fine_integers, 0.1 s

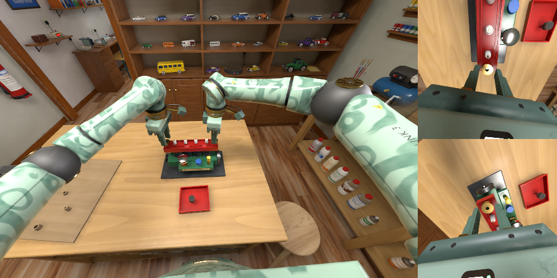R 531 -55 185, -1 0 -100, -98 21 1, 34. L 533 144 184, 0 0 -100, -98 20 0, 34. Base. Camera 128 -5 592, 69 -5 -72, -7 -100 0
53068,-5534,18457,19738,-24400,-134,3381,53305,14426,18367,-19840,24324,26,3370,0,0,0

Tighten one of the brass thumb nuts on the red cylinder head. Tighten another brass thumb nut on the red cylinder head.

53118,-5526,19352,25053,-18909,-77,3381,53387,14451,19263,-25133,18803,48,3370,8,2,-1
